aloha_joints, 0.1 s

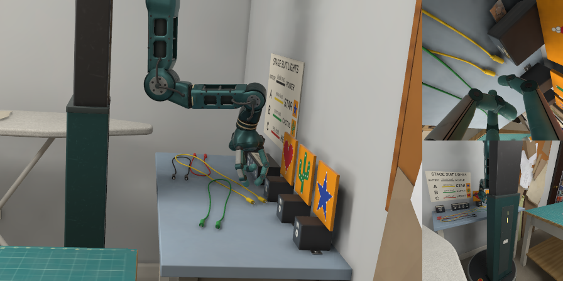R joints 18 -6 101 16 -105 58, 335 -100 60, 10 -35 -93, 26 -89 36, 30, tips 0 29 107, 17 10 152, -17 10 152. Torso joints 821. Base. Camera -55 -1554 491, 18 96 -21, 98 -17 7
[0.319, -0.103, 1.764, 0.278, -1.841, 1.014, 0.20, 0.000, 0.029, 0.107, 0.017, 0.010, 0.152, -0.017, 0.010, 0.152, 0.821, 0.000, 0.000, 0.000]

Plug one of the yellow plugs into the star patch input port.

[0.319, -0.105, 1.772, 0.278, -1.847, 1.015, 0.20, 0.000, 0.030, 0.106, 0.017, 0.010, 0.152, -0.017, 0.010, 0.152, 0.810, 0.000, 0.000, 0.000]
